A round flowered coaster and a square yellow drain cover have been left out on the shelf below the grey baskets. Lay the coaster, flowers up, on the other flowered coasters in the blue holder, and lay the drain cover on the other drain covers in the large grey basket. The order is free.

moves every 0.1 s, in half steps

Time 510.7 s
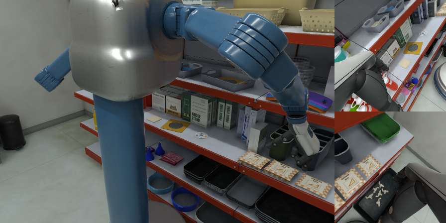C524 R620647469473590534579541455097t521484675i522643678m509562606r486557594l470556585e544524392 L401625675500600491406497466097t521516675i522357678m509438606r486443594l470445585e340594576

R496494511513516504500e527454504
R494494511513518504500e528454508
R494496513513518506500e530456507
R492496513511520506500e532456509
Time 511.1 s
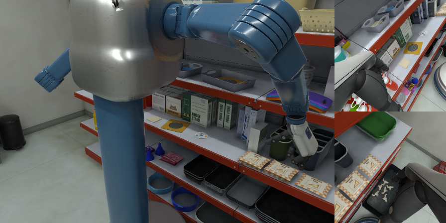C524 R619646472475585546572548450097t521484675i522643678m508562606r486557594l470556585e549515393 L401625675500600491406497466097t521516675i522357678m509438606r486443594l470445585e340594576

R494494513511520508500e534456511
R490498516513520508500e534458513
R493496517513520508500e535462515
R490498516513522508500e537460516
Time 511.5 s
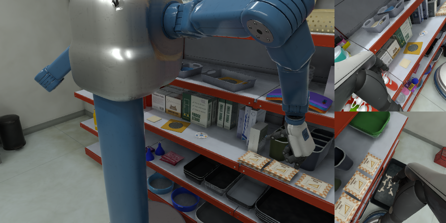C524 R618645476477579556561557445097t521484675i522643678m509562606r486557594l470556585e556506396 L401625675500600491406497466097t521516675i522357678m509438606r486443594l470445585e340593576

R491500518514524510500e539464518
R489500518512524510500e539464518
R489500520512524512500e540472520
R489502518512524512500e540470520
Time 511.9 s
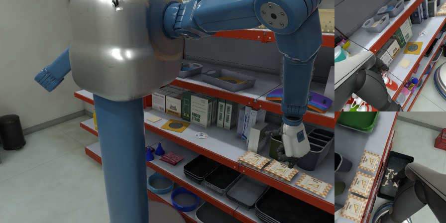C524 R616645480482572567546566441097t521484675i522643678m508562606r486557594l470556585e564500400 L401625675500600491406497466097t521516675i522357678m509438606r486443594l470445585e340593576

R488506516514526512500e542472522
R486506516514526512500e542474524
R486506516512528514500e542478524
R487506518510528515500e543484526
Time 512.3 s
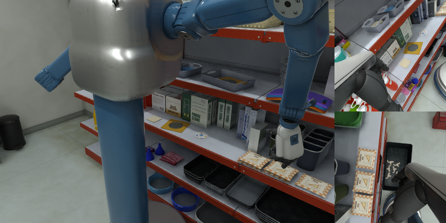C524 R614647483490564576528575440097t521484675i522643678m508562606r486557594l470556585e572495404 L401625675500600491406497466097t521516675i522357678m509438606r486443594l470445585e340594576

R484508517510528515500e543484526
R482512515512530514500e543488526
R482512513512530514500e540488524
R482512513511530516500e541494526
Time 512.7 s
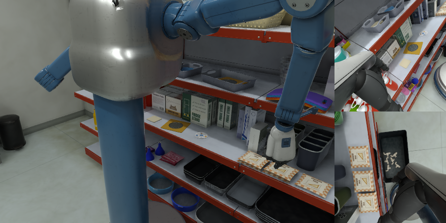C524 R611649487500557582507582443097t521484675i522643678m508562606r486557594l470556585e580492409 L401625675500600491406497466097t521516675i522357678m509438606r486443594l470445585e340593576

R482514511509530517500e541496526
R481514509509532517500e539500526
R479516507509532517500e539502526
R479518505509534517500e539506526
